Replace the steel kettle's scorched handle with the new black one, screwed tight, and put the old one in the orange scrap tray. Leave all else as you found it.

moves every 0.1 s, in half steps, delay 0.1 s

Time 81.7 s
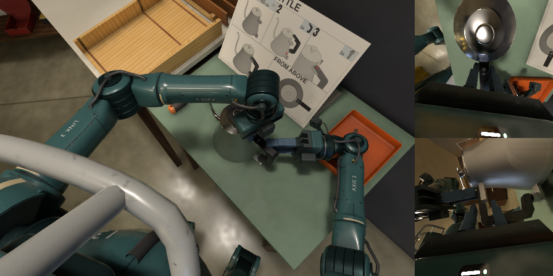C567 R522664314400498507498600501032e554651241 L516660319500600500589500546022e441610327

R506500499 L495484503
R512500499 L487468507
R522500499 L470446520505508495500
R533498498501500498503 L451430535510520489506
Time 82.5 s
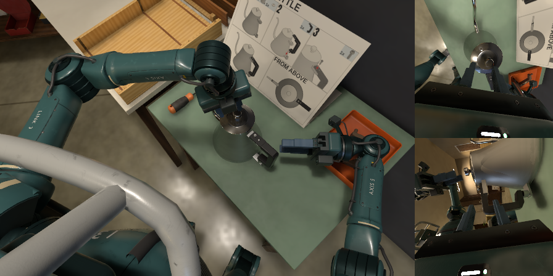C567 R534662312401509515511598516041e560650235 L496642334519597516597479512037e411603333

R518486481553518456500 L404506569543560481500
R512486483552518452505 L404520571550560484510
R508486482550514451500 L406534568555558489500
R505486480549510449505e506506433 L409546566557554490504
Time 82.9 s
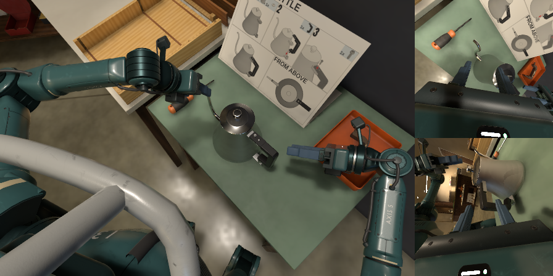C567 R537660309410530533543579544051e563652222 L478645348540586533590471467056e385604328

R501488479544506446500e503502437 L418558561556548493500
R495490479542504444500e506498441 L423570554555544497500
R487494481538500443500e506496447 L433584547549536498500
R482498484532498447500e502496456 L447594536541526498500
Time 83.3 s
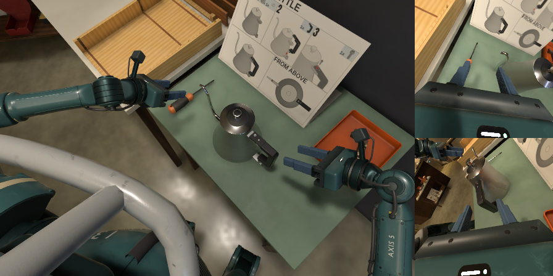C567 R537658304429550550570537562056e565652208 L461658360558567547570490429059e361605312

R479502491526498455500e499498471 L464594521525516500500
R481508497518498465500 L478584510e503546487
R484508500509498479500 L491560506e505544488
R488506503504500491500 L497538503e507530494
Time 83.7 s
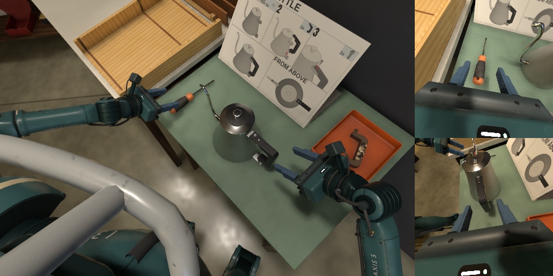C567 R532659302447561559575502566056e565652201 L454678364563559551563500422059e358614306

L500516502e503514497
hold
R500500500
hold
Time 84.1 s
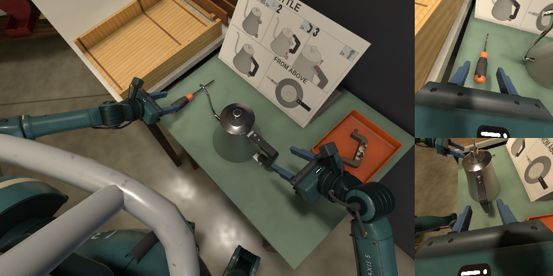C567 R531659303448561559575500566056e564652201 L454680365563559551563500422059e358615306

hold
R494508508500498500496 L508508508503502495497
R485518516500498500480 L518516514508502490486
R478526526 L522530515511502485500
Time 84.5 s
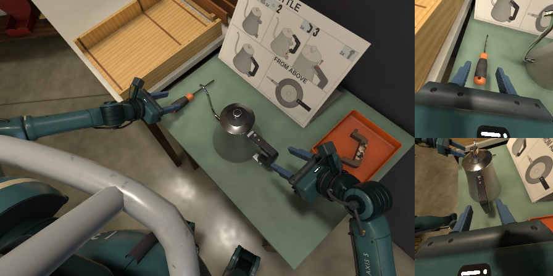C567 R530661304447561559574500567044e563653202 L456682366565555552562500422048e359620305

R472530529 L518538514514502482500
R473532531 L514542515516502482500
R478526526500498500500 L509536510511502487500
R483518516 L505530505
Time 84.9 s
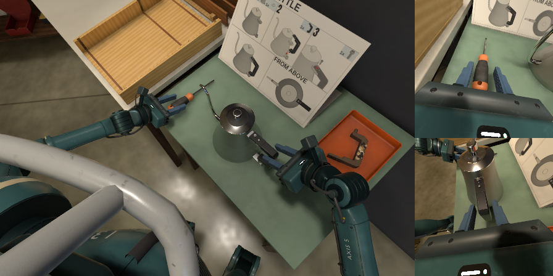C567 R524667311446561558574501567036e559656208 L459690369572541556561500421045e364637296

R492510510 L502518501
R497506505500500500464 L502510500500500500460
L500502500500500500460
R498500500 L500500500500500500460
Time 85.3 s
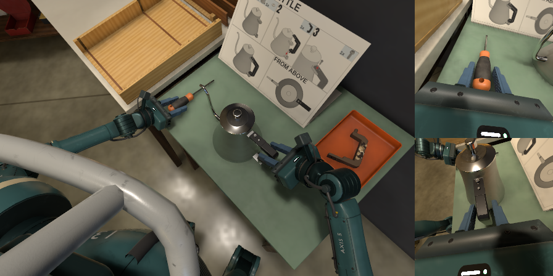C567 R523669312446561558574501568027e559657209 L459692370572541556561500421034e366639296

hold
R500500500
hold
hold
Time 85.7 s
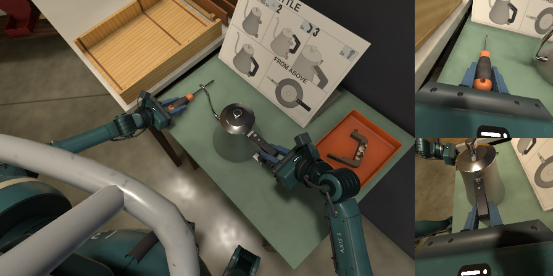C567 R523669312446561558574501568022e558657209 L459692370572541556561500421033e366639296

hold
L504482501
L507458504499500502500e491488506
L515424509492498510500e489470521
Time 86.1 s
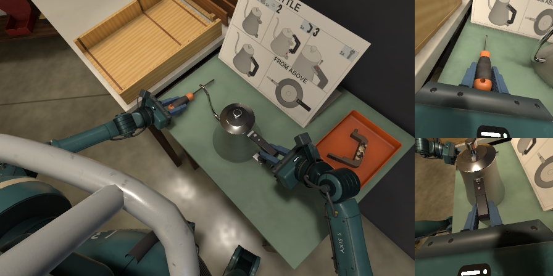C567 R523669312446561558574501568022e559657209 L460688370572542556561500421033e365638296

L524398506484500518500e491452539
L529382501477500524500e503442555
L534382494467498527500e520446563
L536382487452490522500e544458570
